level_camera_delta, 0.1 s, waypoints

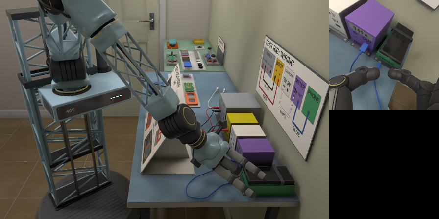R 221 610 692, 66 74 13, 44 -24 -87, 15, tips 0 -21 158, 30 125 157, 0 18 160, -30 124 157. Base. Camera 683, 0 49 87, 100 -1 0

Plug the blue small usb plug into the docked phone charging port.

R506526507519514490499t500501500i500500501m500499500r500500500 B500500499
